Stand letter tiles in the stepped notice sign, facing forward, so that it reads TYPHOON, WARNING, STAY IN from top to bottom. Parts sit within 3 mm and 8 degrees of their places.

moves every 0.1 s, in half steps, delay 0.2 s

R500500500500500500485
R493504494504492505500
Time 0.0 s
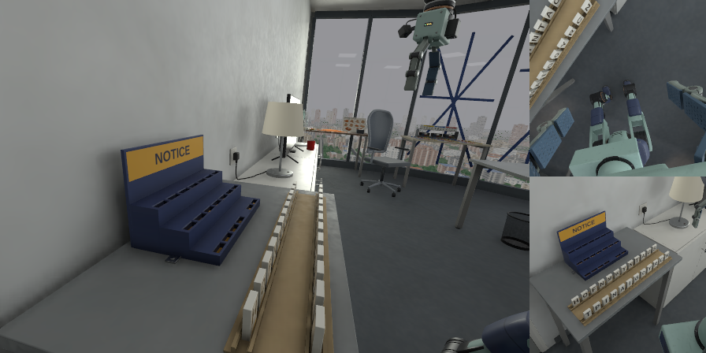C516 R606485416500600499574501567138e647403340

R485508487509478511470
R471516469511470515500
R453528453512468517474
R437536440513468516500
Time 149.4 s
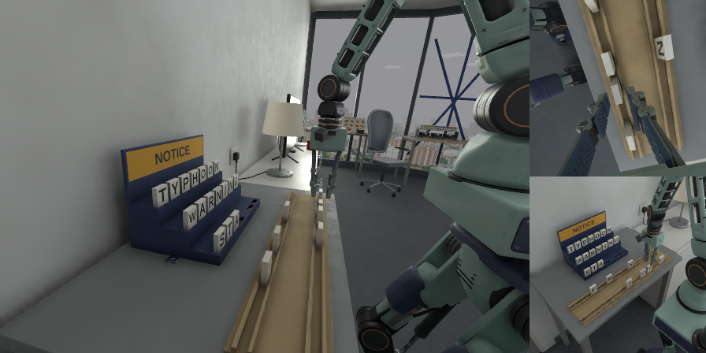C516 R549557412501600498403502523030e583413382

hold
hold
R498514501
R497528499
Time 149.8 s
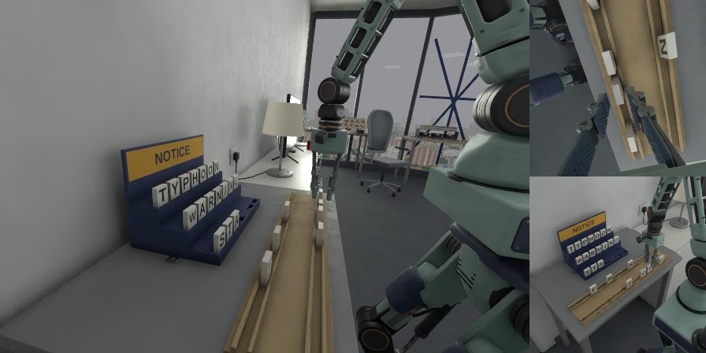C516 R549557412501600498403502523030e582413382

R499534498
R500532500
R500524500
R500516500
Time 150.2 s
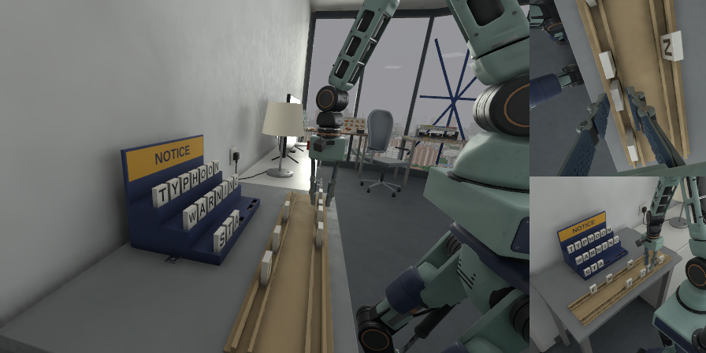C516 R549564412502600498403502523030e577417385

hold
hold
hold
R500500500500500500470
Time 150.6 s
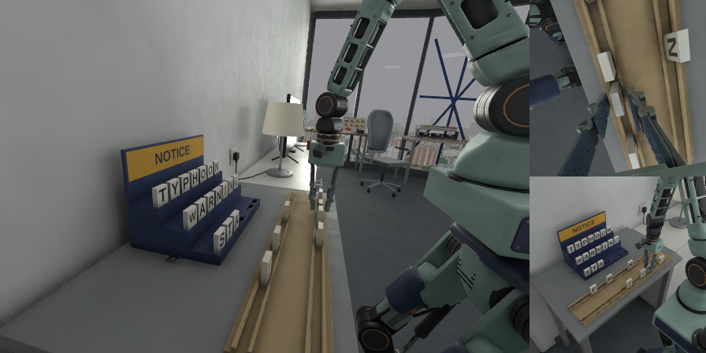C516 R549566412501600498403502523030e576418386

hold
hold
hold
hold
hold
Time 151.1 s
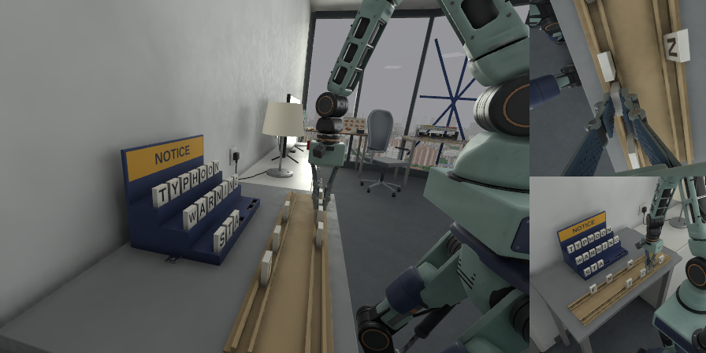C516 R549566412501600498403502523011e576418386

hold
hold
R500474500
R500448500
R500426500
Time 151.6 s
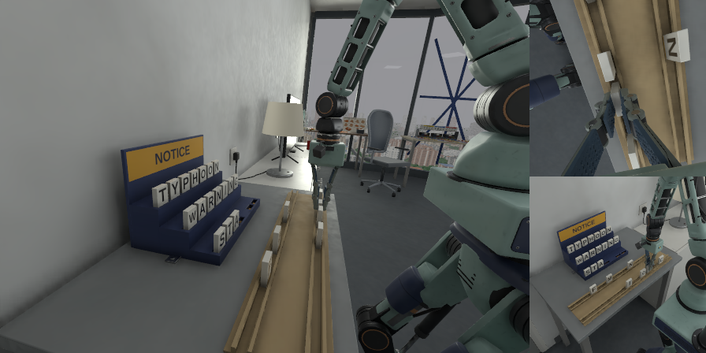C516 R549566412502600498403502523011e577416385

R495420498
R474436491
R448460481
R421478473
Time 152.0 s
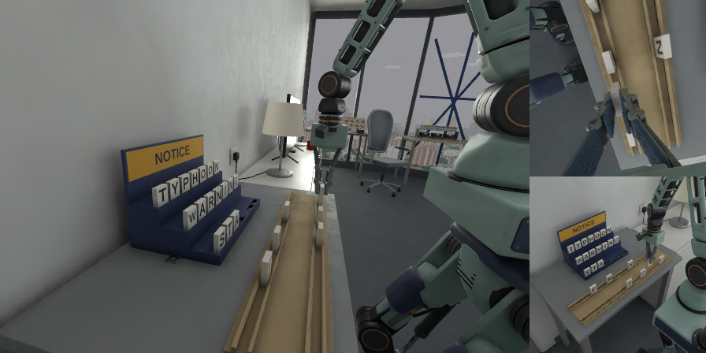C516 R548550411501600499403501523011e588410378

R405486467
R397492464
R394496463
R394500461e443530483
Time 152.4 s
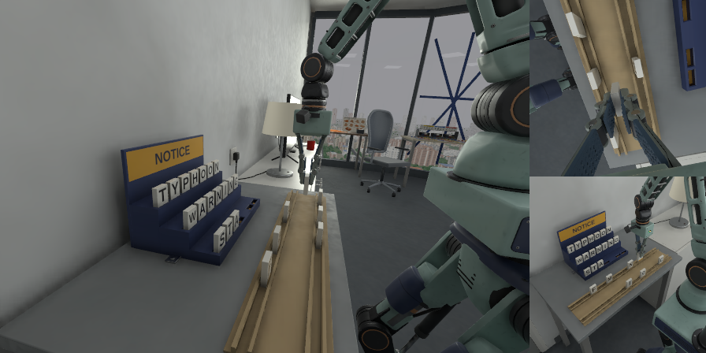C516 R530545405502600499403503523011e580413375

R394502463
R397506464
R402510464
R419516470
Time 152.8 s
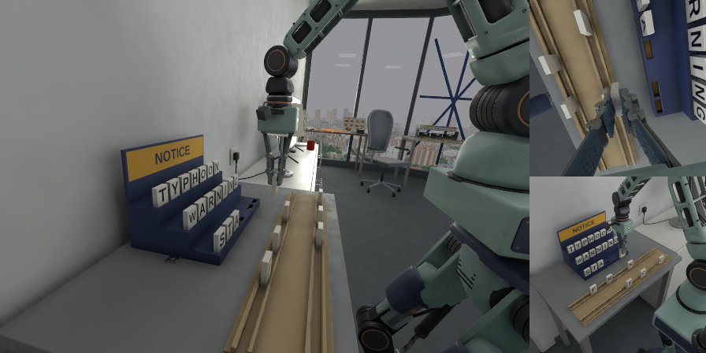C516 R507545397503600498403503523011e567421372

R440520478500500504500
R467518490
R488514497
R500508500
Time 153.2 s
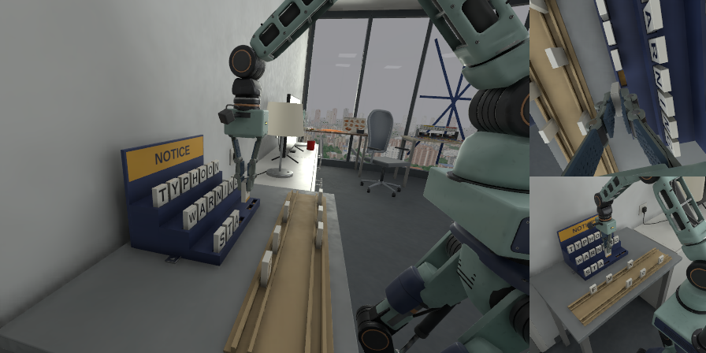C516 R491548391502600498403502523011e558428371

hold
hold
R500500500
R500504500
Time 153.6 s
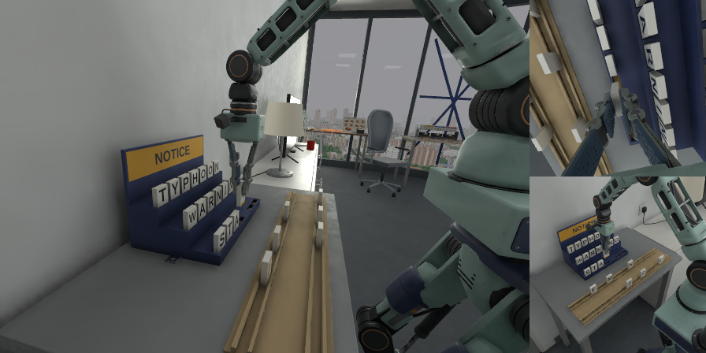C516 R491550391501600498403501523011e558428371

R500520500
R500536500
R500548500
R500548500
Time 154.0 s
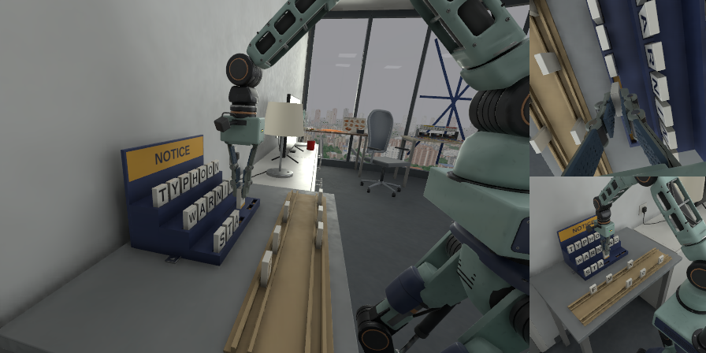C516 R491554391501600498403501523011e556430372

R500540500
R500530500
R500522500
R500516500
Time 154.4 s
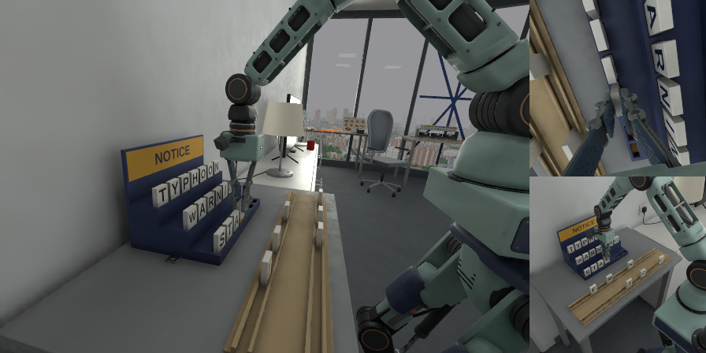C516 R491563391501600498403501523011e552434373

hold
R500502500
hold
hold
R500502500500500500519
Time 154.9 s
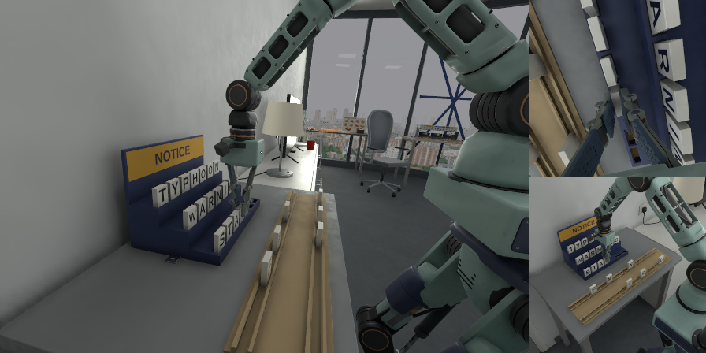C516 R491565391501600498403501523011e551435373

hold
hold
hold
hold
hold
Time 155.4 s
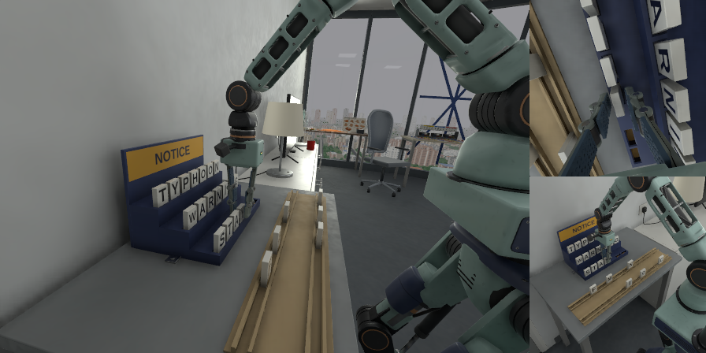C516 R491565391501600498403501523030e551435373

R500486500
R500464500e512484488
R504448498
R509442496
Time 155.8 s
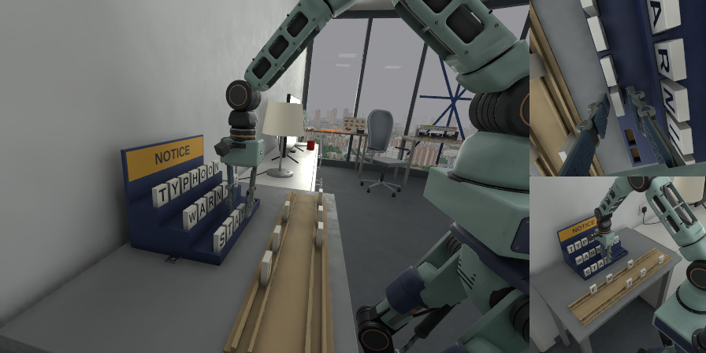C516 R491563391501600498403501523030e553433372

R530450489
R562468477
R585484470
R596494465499500498500
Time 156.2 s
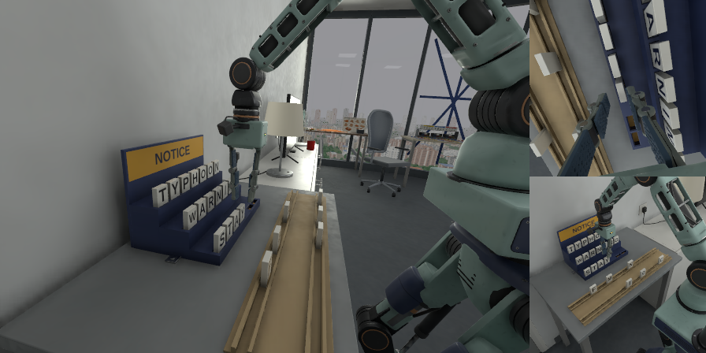C516 R496552389500600498403501523030e562424370

R602500464
R601506462
R598510464
R598514464
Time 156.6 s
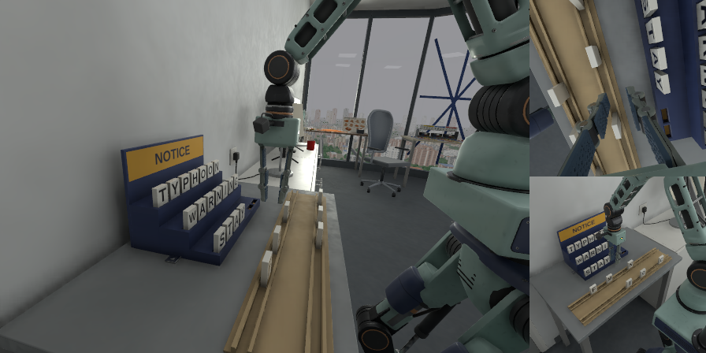C516 R517551382500600498403501523030e575415367

R585518470
R566522476
R539520485
R518518492
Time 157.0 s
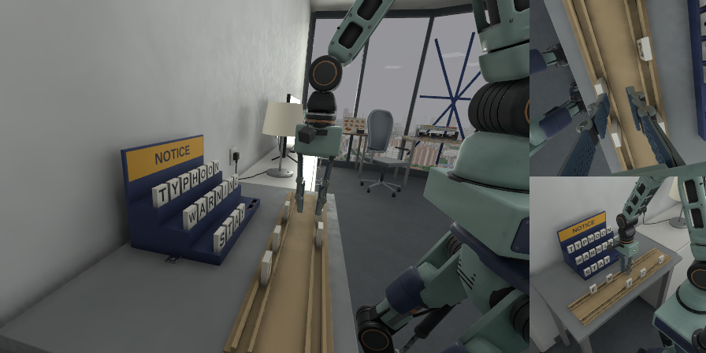C516 R537554375500600498403501523030e583410365

R504512498
hold
hold
R500500500
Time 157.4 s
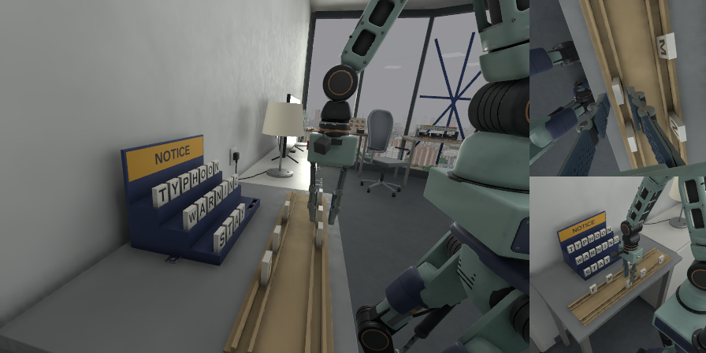C516 R540557373501600498403501523030e582411365

hold
R500508500
R500522500
R500532500
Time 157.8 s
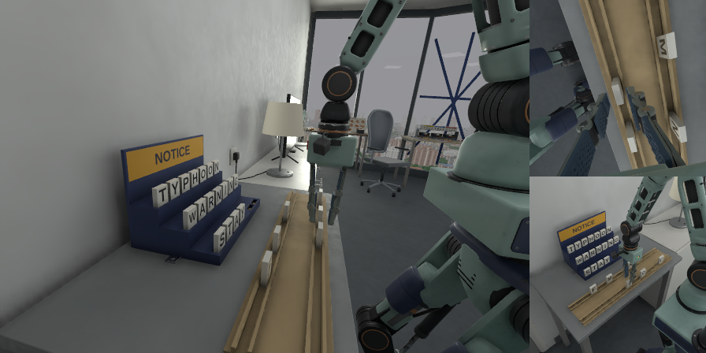C516 R540558373501600498403502523030e581411365

R500534500
R500526500e472516497
R500520500500500500500
R500512500
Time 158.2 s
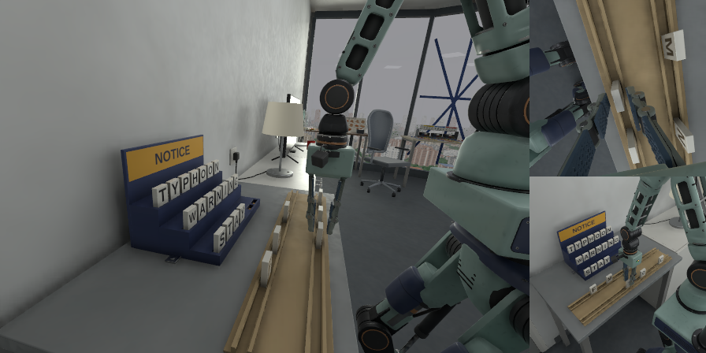C516 R540565373501600498403502523030e574415366

hold
R500500500
R500500500500500500470
hold
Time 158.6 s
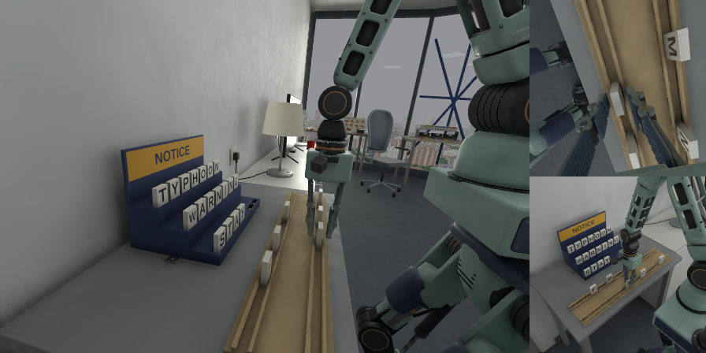C516 R540566373501600498403502523030e573416366

hold
hold
hold
hold
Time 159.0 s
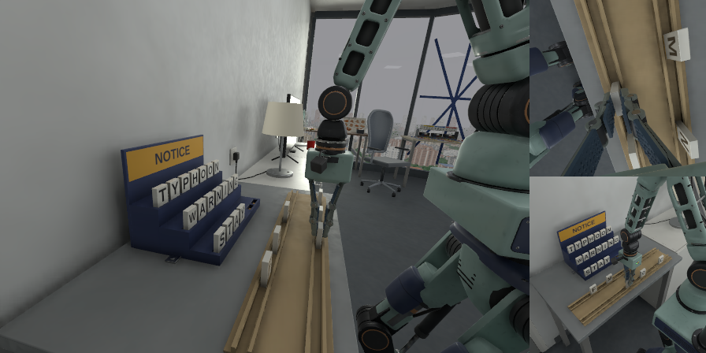C516 R540566373502600498403502523011e573416366

hold
hold
R500476500
R497452503
R479442518
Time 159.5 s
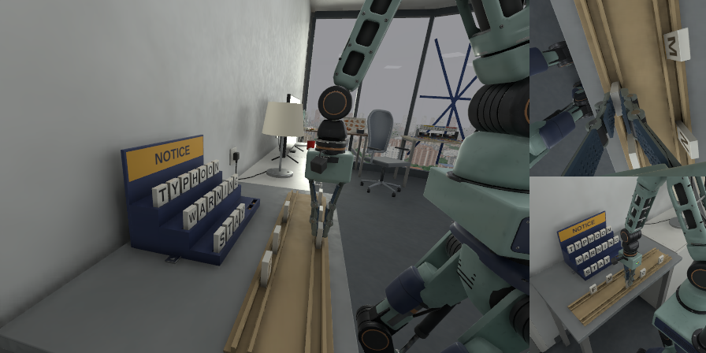C516 R540565373501600498403502523011e575415365

R458446538
R438454558
R428466566
R422474571
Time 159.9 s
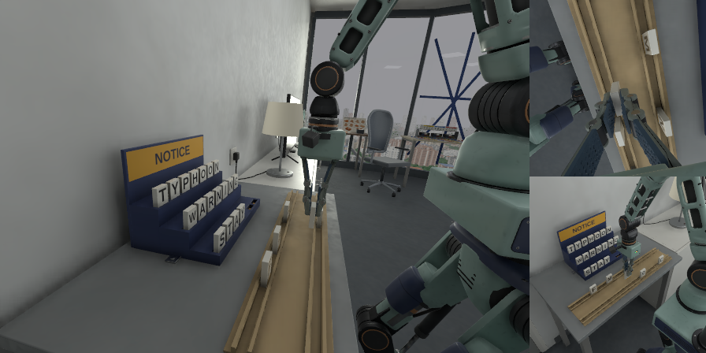C516 R532553380502600498403502523011e580412367

R421478574
R423484573
R422488571
R420492572
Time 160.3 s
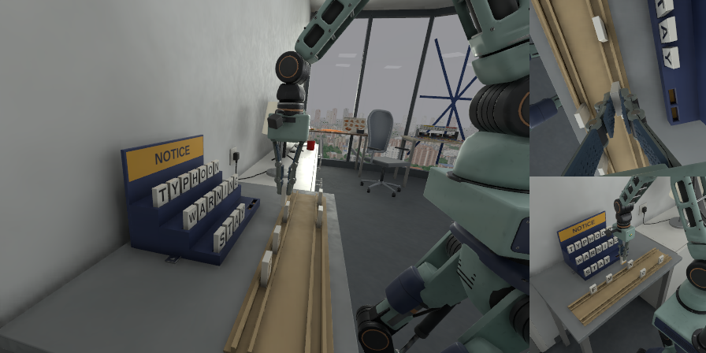C516 R515548396502600497403503523011e572417373

R424498570e450544526
R438506558
R454512540
R475514522
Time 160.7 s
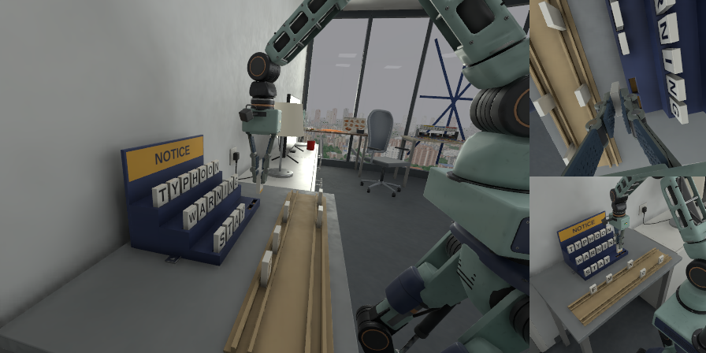C516 R499547411502600497403503523011e561427380

R491514508
R498508501
hold
hold
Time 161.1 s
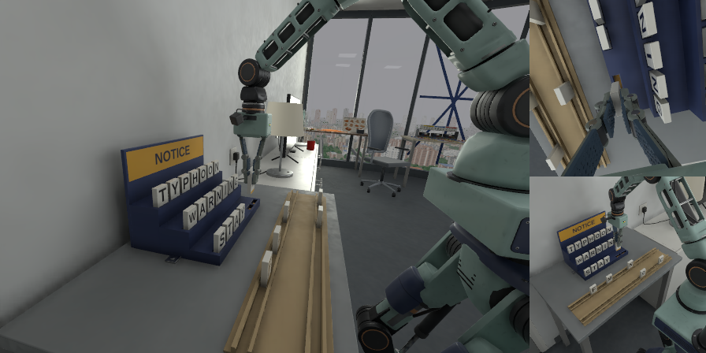C516 R496550414501600498403502523011e558430382

hold
R499518498
R499538498
R500550500
R500548500
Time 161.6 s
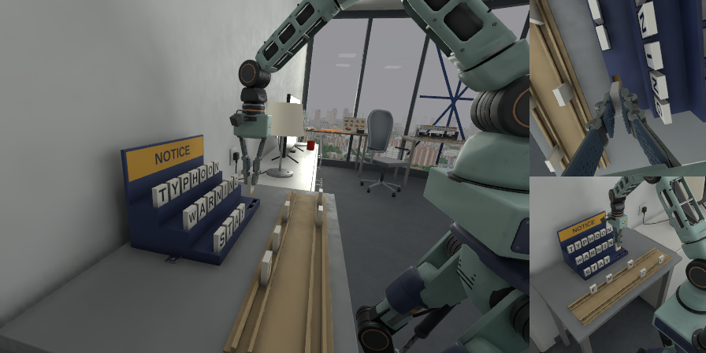C516 R496553413501600498403502523011e557432382

R500540500501500502500
R501530502
R501522502
R500516500
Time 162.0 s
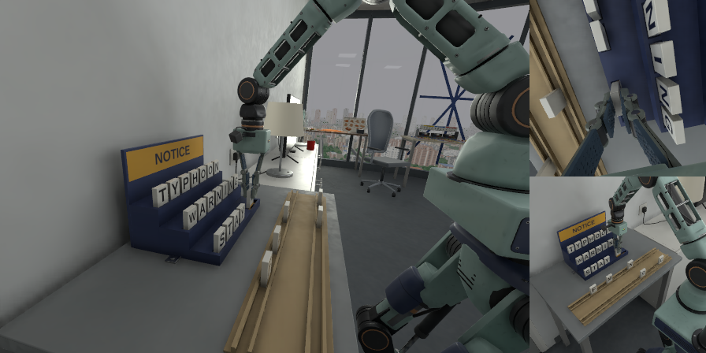C516 R496562413501600498403501523011e554436384

R499508498
hold
hold
R500502500500500500519
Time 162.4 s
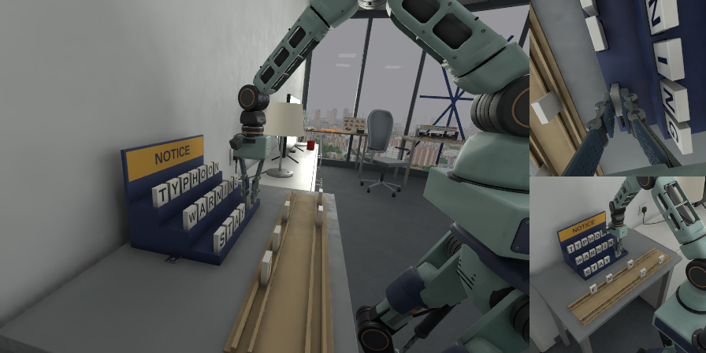C516 R496565413501600498403501523011e553436384

hold
hold
hold
hold
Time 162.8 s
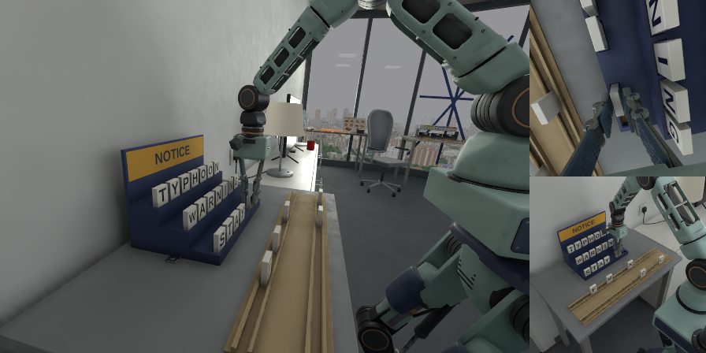C516 R496565413501600498403501523029e553437384

hold
R500488500
R500466500
R507444497
R521430493
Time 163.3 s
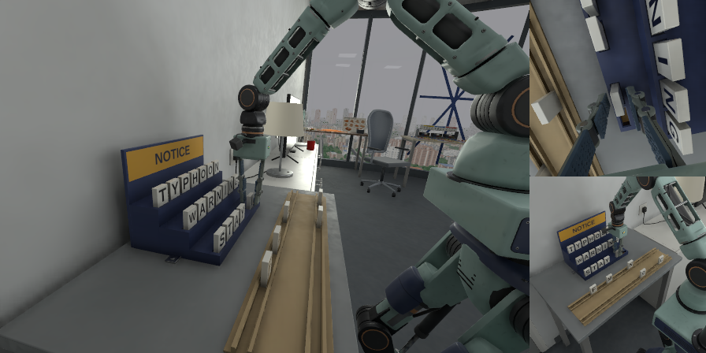C516 R496563413501600498403501523030e554435384

R544438485
R570462476499500498500
R586488471e549454477
R589512470
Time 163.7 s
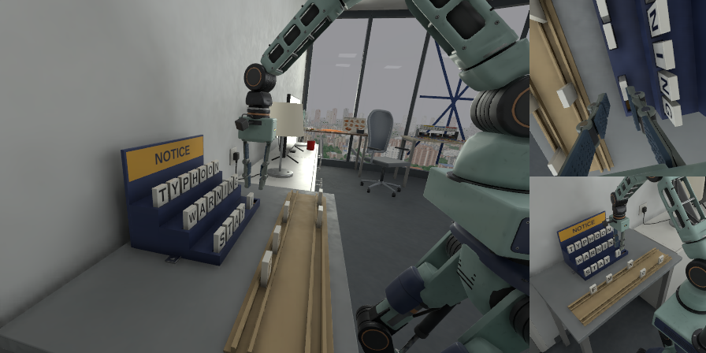C516 R502550411500600498403501523030e564424380

R576528474
R555534481
R530530489
R511522495
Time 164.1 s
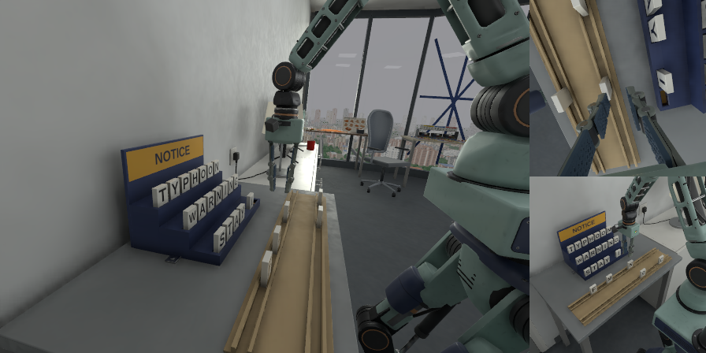C516 R520553405500600498403501523030e571418377

R502512499
hold
hold
R500500500
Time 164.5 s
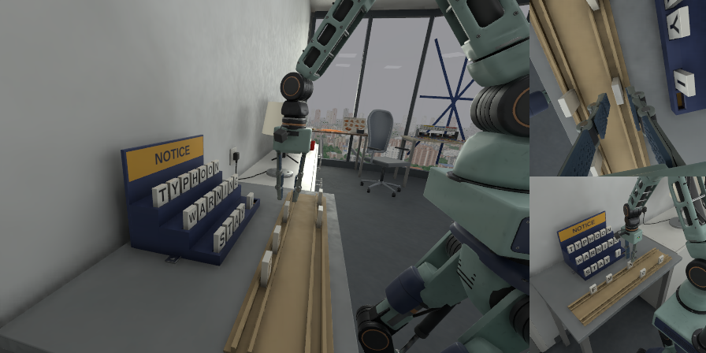C516 R523557404501600498403501523030e570419378

hold
R500508500
R500522500
R500532500
R500534500
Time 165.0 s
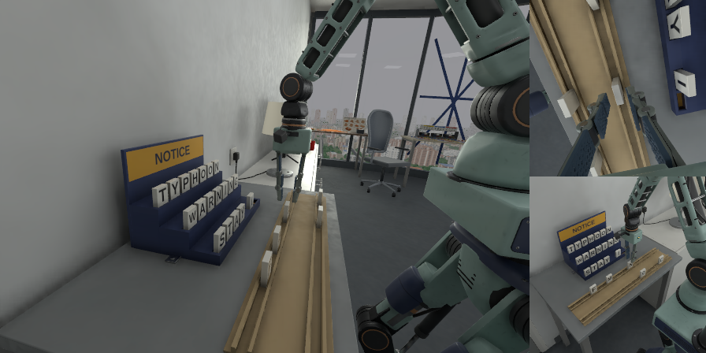C516 R523559404501600498403502523030e569420379

R500528500
R500520500
R500510500
R500504500
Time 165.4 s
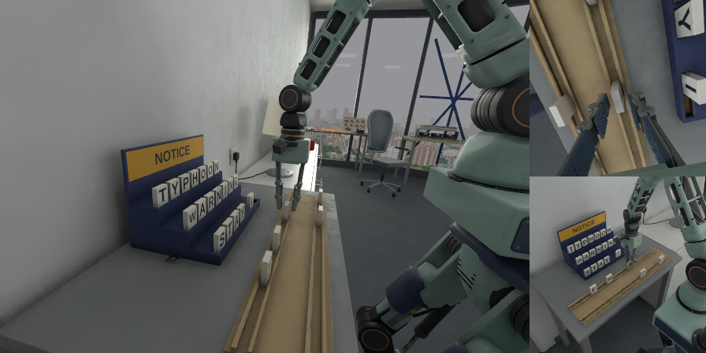C516 R523565404501600498403502523030e565424381

hold
hold
R500500500500500500470
hold
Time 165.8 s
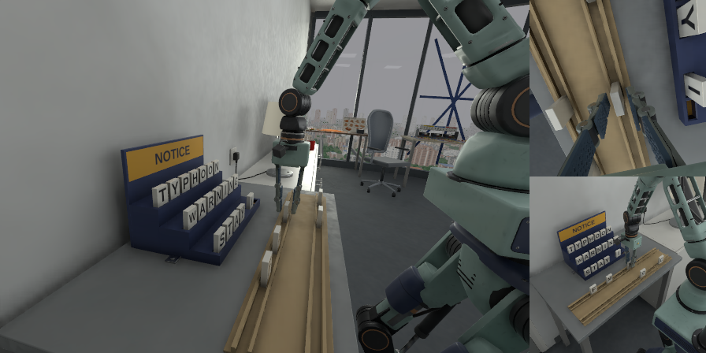C516 R523566404501600498403502523030e565424381

hold
hold
hold
hold
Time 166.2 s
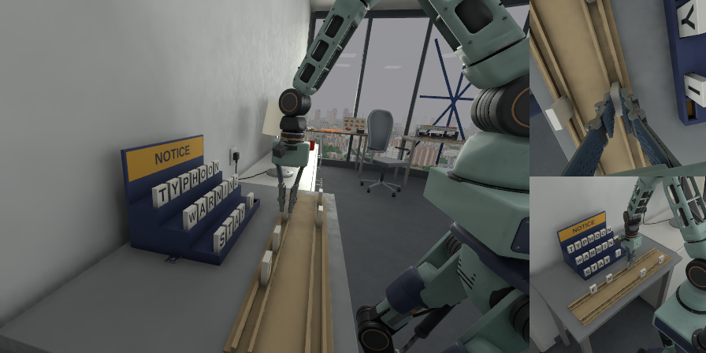C516 R523566404501600498403502523011e565424381

hold
hold
R500478500
R497456503
R483444516
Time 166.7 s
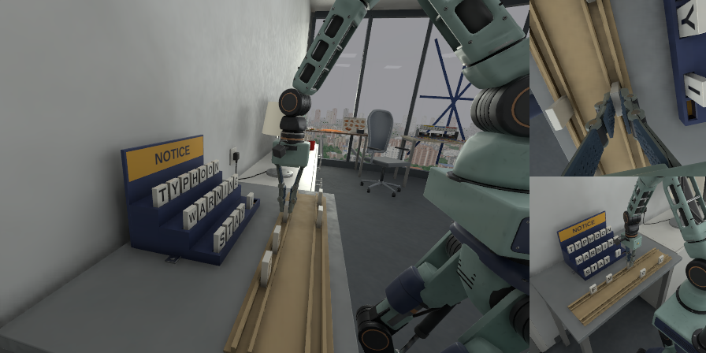C516 R523565404501600498403502523011e566423380

R462446532
R444452546
R433458556e477520512
R429466562
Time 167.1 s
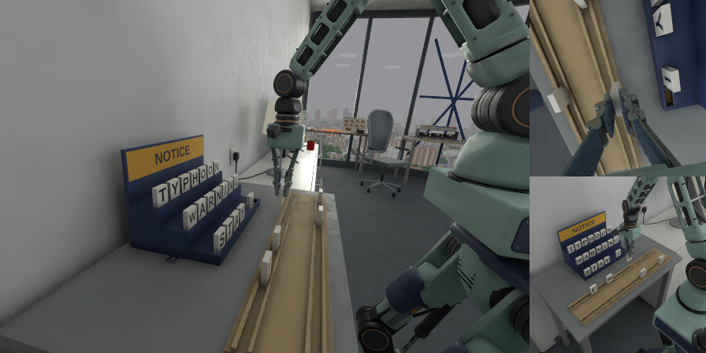C516 R515553410501600498403502523011e568421381

R430476559
R445492548
R460506533
R479512516
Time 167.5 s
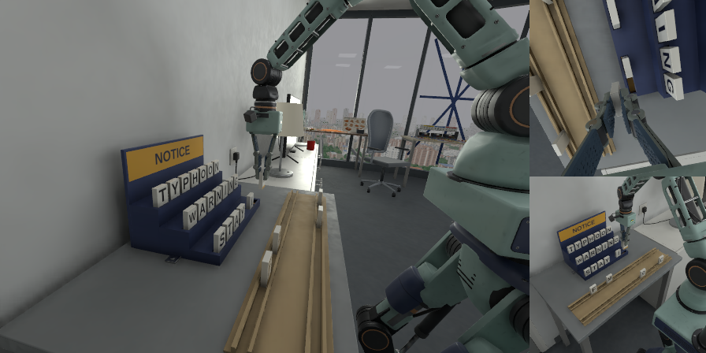C516 R501548422502600497403502523011e561428386

R492512506
hold
hold
hold
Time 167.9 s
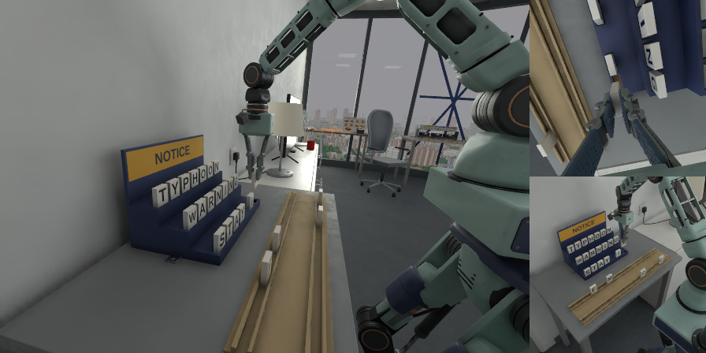C516 R498550425501600498403502523011e559431387

R501520497
R501540497
R500552500
R501548502
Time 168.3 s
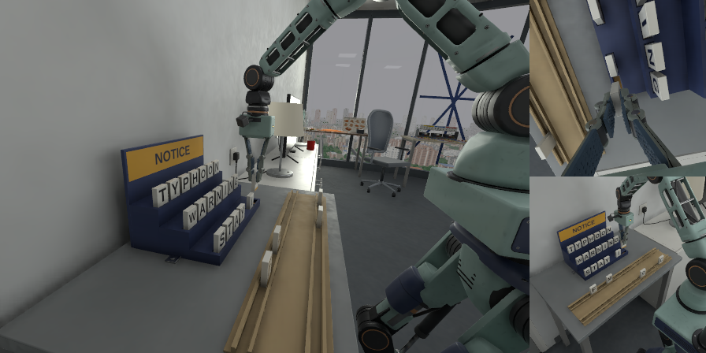C516 R498554424501600498403502523011e557433388

R500540500
R500530500
R500522500
R500514500
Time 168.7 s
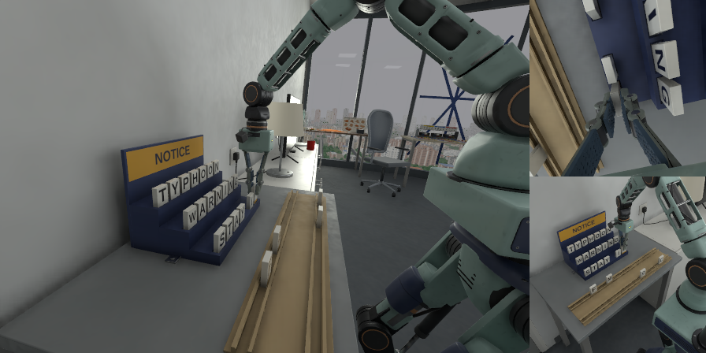C516 R498563424501600498403502523011e554437390

R500506500
hold
hold
R500504500500500500519
hold
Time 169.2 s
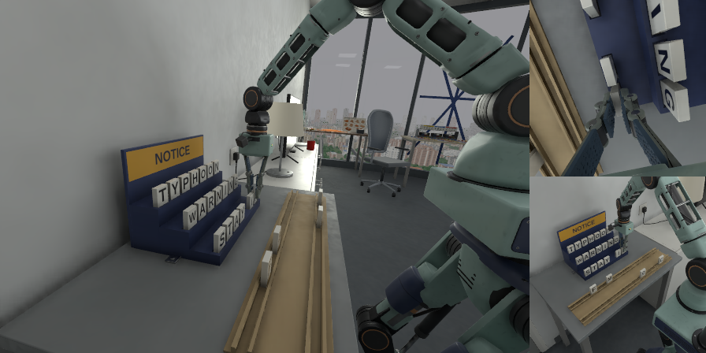C516 R498565424501600498403501523011e554438390

hold
hold
hold
hold
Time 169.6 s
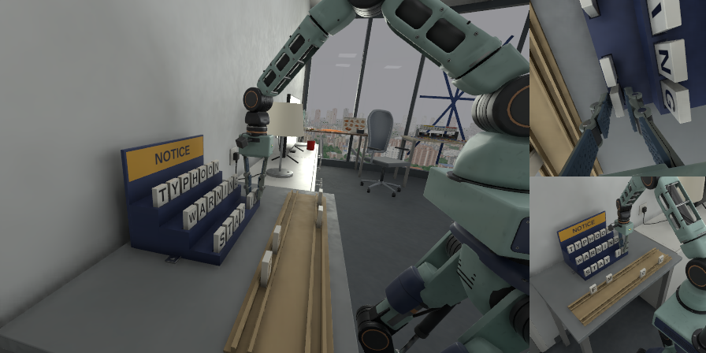C516 R498565424501600498403501523030e554438390

R500490500
R500472500
R502450499500500500503
R503428497501500502500e527460477
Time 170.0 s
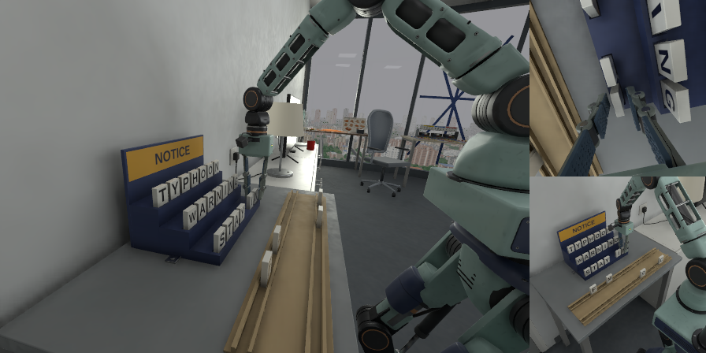C516 R498564424501600498403501523030e555437390

R511416491501500508526
R521412482504500518500
R535416474507500525540
R543422464507500532537
